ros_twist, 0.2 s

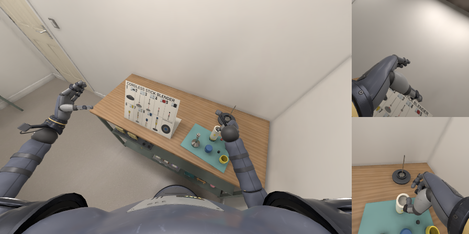R 490 -284 176, 37 17 -91, 46 -89 2, 18, tips 17 24 106, 17 70 108, 7 44 74, -10 40 66, -21 39 59. L 501 385 436, 43 -90 6, -80 -41 -43, 96, tips 15 12 123, 21 -106 124, 4 -106 125, -13 -107 122, -28 -104 102. Camera 122 0 810, 57 0 -82, -1 -100 0

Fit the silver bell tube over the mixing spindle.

right_twist: {linear: {x: -0.112, y: 0.191, z: 0.029}, angular: {x: 0.06, y: -0.10, z: 0.38}}
right_gripper: {position: 0.018}
right_thumb: {thumb_x: 0.000, thumb_y: 0.000, thumb_z: 0.000}
right_index: {index_x: 0.000, index_y: 0.000, index_z: 0.000}
right_middle: {middle_x: 0.000, middle_y: 0.000, middle_z: 0.000}
right_ring: {ring_x: 0.000, ring_y: 0.000, ring_z: 0.000}
right_little: {little_x: 0.000, little_y: 0.000, little_z: 0.000}
left_twist: {linear: {x: 0.000, y: 0.000, z: 0.000}, angular: {x: 0.00, y: 0.00, z: 0.00}}
left_gripper: {position: 0.096}
left_thumb: {thumb_x: 0.000, thumb_y: 0.000, thumb_z: 0.000}
left_index: {index_x: 0.000, index_y: 0.000, index_z: 0.000}
left_middle: {middle_x: 0.000, middle_y: 0.000, middle_z: 0.000}
left_ring: {ring_x: 0.000, ring_y: 0.000, ring_z: 0.000}
left_little: {little_x: 0.000, little_y: 0.000, little_z: 0.000}
